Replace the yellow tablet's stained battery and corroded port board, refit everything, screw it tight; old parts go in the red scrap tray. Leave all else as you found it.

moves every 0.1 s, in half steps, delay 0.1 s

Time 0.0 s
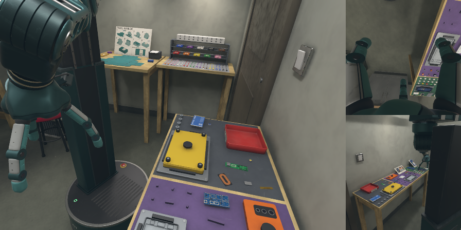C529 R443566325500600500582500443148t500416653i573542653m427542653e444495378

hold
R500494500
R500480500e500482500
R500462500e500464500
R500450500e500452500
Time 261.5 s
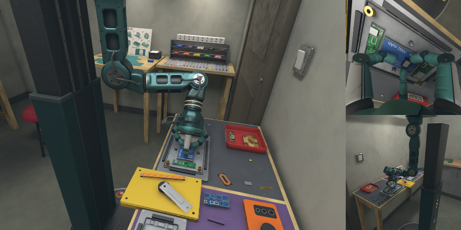C529 R520611389500600500520500598030t500477636i520512636m479512637e458548401

Rt500504500i496498500m504497500
Rt500503500i496498500m504497500
Rt500503500i500500499m500500499
Rt500503500i500500499m500500499
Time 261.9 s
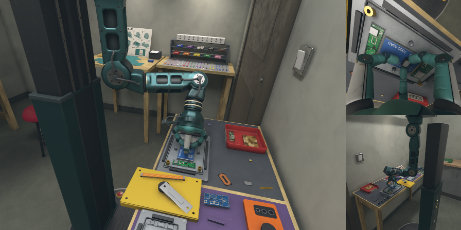C529 R520611389500600500520500598024t500482636i519511637m481511638e458548401

Rt500504500
Rt500504500
Rt500504500
Rt500504500
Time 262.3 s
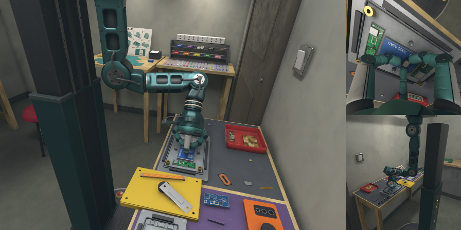C529 R520611389500600500520500598021t500487636i519511637m481511637e458548401

Rt500504500
Rt500504500
Rt500504500
Rt500504500
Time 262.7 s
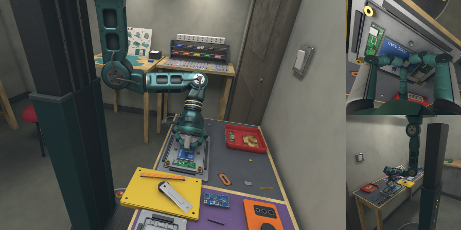C529 R520611389500600500520500598018t500493636i519511637m481511637e458548401

Rt500500499i499499499m502499499
Rt500500498i496498498m504497497
Rt500502497i494496496m507496496
Rt500502498
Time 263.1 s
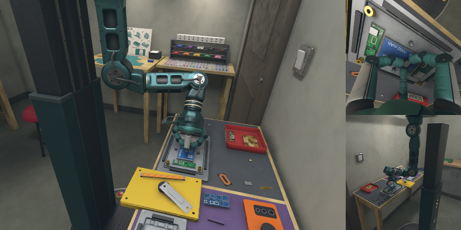C529 R520611389500600500520500598017t500494635i519511636m481511637e458548401

hold
hold
hold
R500494500
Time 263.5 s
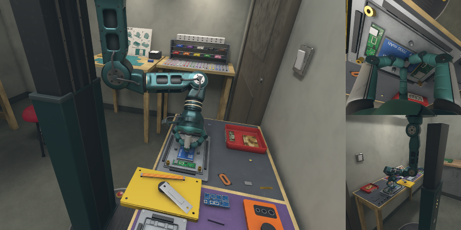C529 R520611389500600500520500598017t500494634i519511636m481511637e458548401

R501488496
R501484475
R503484448
R503488420
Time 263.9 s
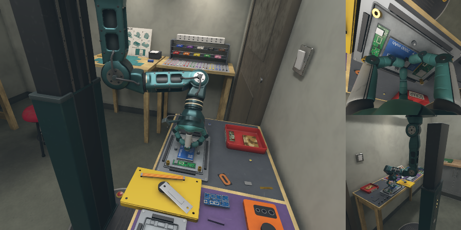C529 R520608382500600500520500598017t500494634i519511636m481511637e458548402

R505496407
R504510423
R504520452
R502516479
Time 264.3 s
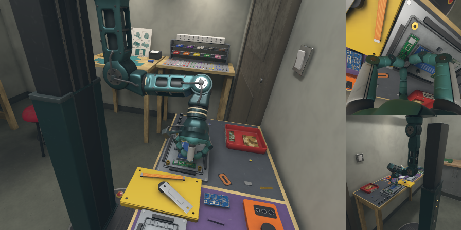C529 R521610368499600501520500598017t500494634i519511636m481511637e461548401

hold
hold
hold
R500504498498500500500
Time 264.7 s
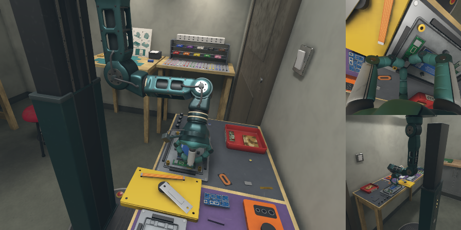C529 R521610368500600500520500598017t500494634i519511636m481511637e461548401

R500510498
R500512500498500500500
R500510500
hold
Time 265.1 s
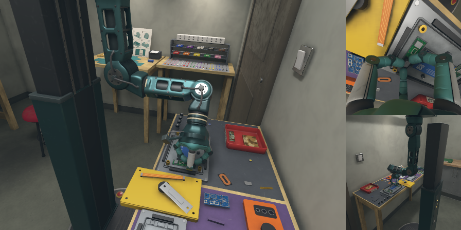C529 R521613368499600499520501598017t500494634i519511636m481511637e461548401

R500502500
Rt500501500
hold
Ri495497498m505497497
Rt500500499i498499499m502499499
Rt500499500i501500500m499500500
Rt500498500i501501500m499501500
Rt500497500i502501500m498501500
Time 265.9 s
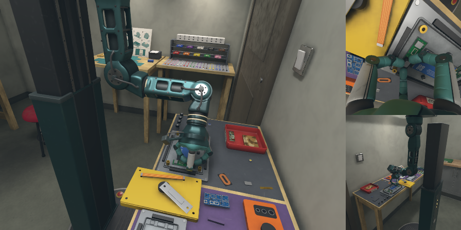C529 R521613368499600499520501598017t500493634i519511636m481511637e461548401

Rt500490501i505503500m495503500
Rt500483502i508504500m493504500
Ri505503500m495503500
Ri501501500m499501500
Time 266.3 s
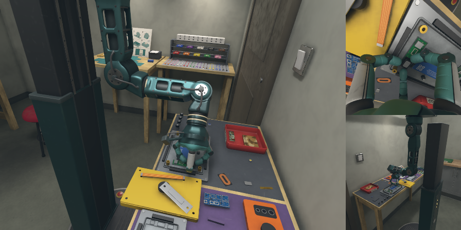C529 R521613368499600499520501598038t500477636i526515636m475515637e461548401

Rt500497500i498499500m502499500
R500498500i497498500m503498500
R500486500i497498500
R500474498500502500500
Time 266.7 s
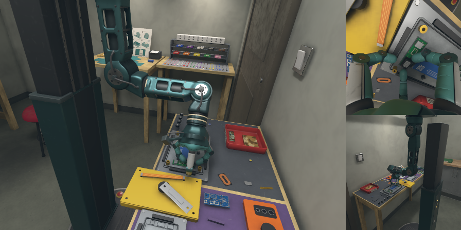C529 R521613368499600499520501598037t500475636i524514636m476514637e461548401

R499470488500512500500
R501474477500522500500
R503484469500530500500
R503496467500534500500
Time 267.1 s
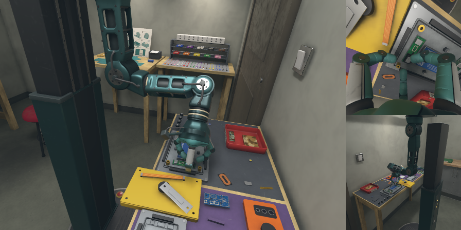C529 R521607364500600499530501595035t500475636i522513636m477513637e464547400

R503500465500536500500
R503500465500536500500
R503500465500536500500
R501500465500536500500
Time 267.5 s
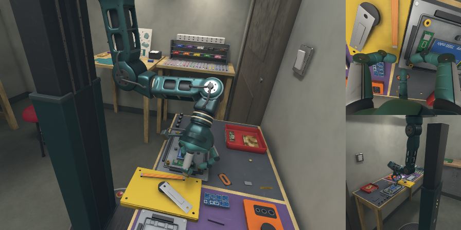C529 R521607357500600499554501584035t500475636i522513636m477513637e471547397

R501500467500536500500
R503500467500534500500
R502500473500526500500
R503500483500518500500
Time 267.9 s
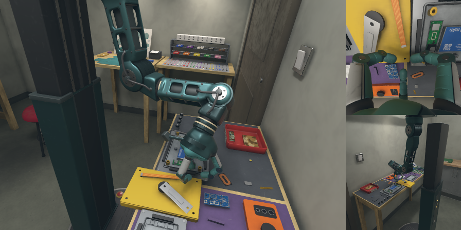C529 R522607350500600500573501568035t500475636i522513636m477513637e477545392

R500500492500510500500
hold
hold
hold
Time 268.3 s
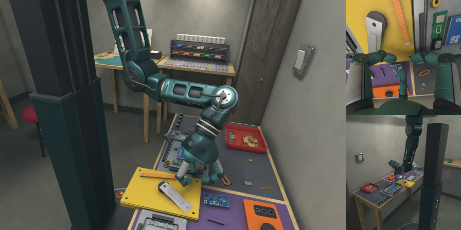C529 R522607348500600500577500563035t500475636i522513636m477513637e478545391

B496500500
B483500500
B467500500
B455500500
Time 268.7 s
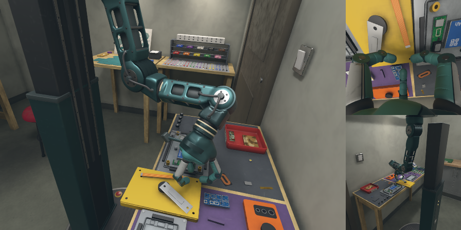C529 R517608350499600500577501564035t500475636i522513636m477513637e472545393

B451500499
B457500499
B471500499
hold
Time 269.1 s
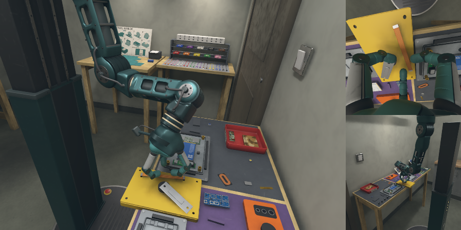C529 R497606354501600499577500564035t500475636i522513636m477513637e454545396

R516506497
hold
hold
hold
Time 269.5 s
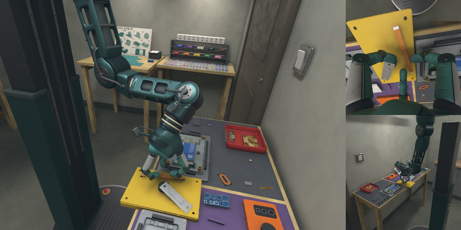C529 R499607353499600500577501564035t500475636i522513636m477513637e455545396

hold
hold
hold
hold
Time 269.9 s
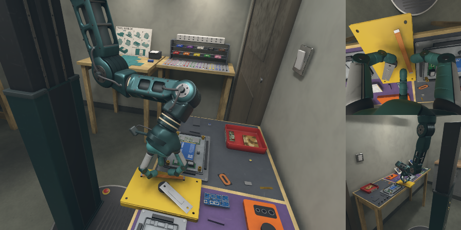C529 R498607353500600500577500564035t500475636i522513636m477513637e454545396

hold
R498500500500506500500i499500500m501499500
R496502501500512500500t500499500
R498506500500520500500t500501499i497498498m504498498
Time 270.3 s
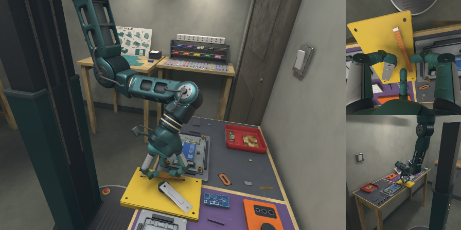C529 R498607353500600500580501560034t500474636i522513636m478513637e455545396

R502508502500526500500t500502500i498499500m502499500
R502508502500524500500t500501500m501499500
R502504500500518500500t500502499i497498499m503498499
R500502500500510500500t500500501i500500501m500500501
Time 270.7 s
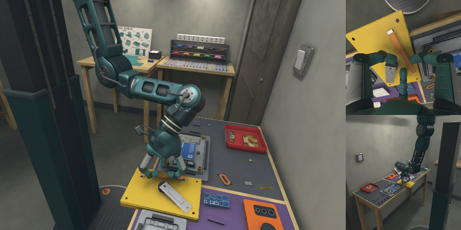C529 R499608353499600500589501546028t500476635i519511635m481511636e457544394

Rt500502500i498499499m502499499
Rt500501501i500500501m500500501
Rt500501499i498499499m502499499
R500502500t500501501i500500501m500500501
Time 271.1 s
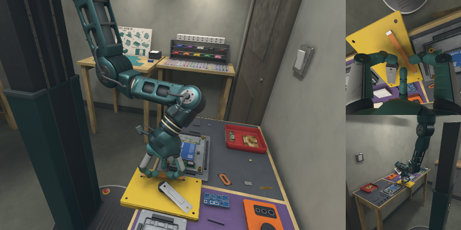C529 R499608354500600500589501545027t500477636i518511636m482511636e458544394

R500512500t500501500
R498522500502500500500
R498522500
R500516500
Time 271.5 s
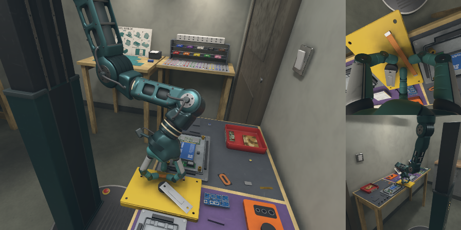C529 R498612354500600500589500545026t500478636i519511637m481511637e458544394

R502508500
hold
R500500500
hold
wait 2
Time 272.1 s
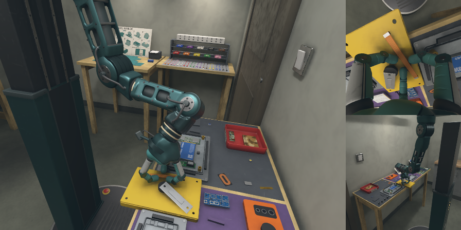C529 R498613354500600500589500546026t500478636i519511637m481511637e458544394

Rt500505500i496497500m505497500
hold
Ri495497500m505497500
Rt500504500i496498499m504498499
Ri497498500
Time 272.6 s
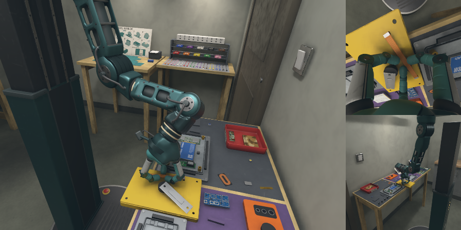C529 R498613354500600500589500546016t500483636i514508637m486508637e458544394

Rt500500499i498499499m502499499
Rt500500498i496498497m504498497
hold
Rt500502499i496498498m504498498
